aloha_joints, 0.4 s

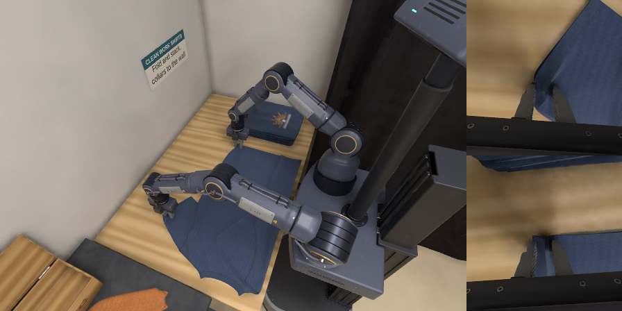R joints 4 60 -21 77 -2 39 78, 548 -319 14, 0 0 -100, -100 0 0, 22. L joints -8 85 -34 33 16 65 -92, 679 178 15, 0 0 -100, -100 0 0, 25. Torso joints 579. Base. Camera 166 555 980, 29 -61 -74, -92 -38 -5
[-0.143, 1.492, -0.599, 0.579, 0.271, 1.127, -1.613, 0.22, 0.069, 1.052, -0.363, 1.345, -0.039, 0.689, 1.362, 0.20, 0.579, 0.000, 0.000, 0.000]

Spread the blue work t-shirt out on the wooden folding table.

[-0.136, 1.497, -0.596, 0.571, 0.273, 1.135, -1.616, 0.17, 0.075, 1.053, -0.359, 1.352, -0.037, 0.675, 1.358, 0.15, 0.578, 0.000, 0.000, 0.000]
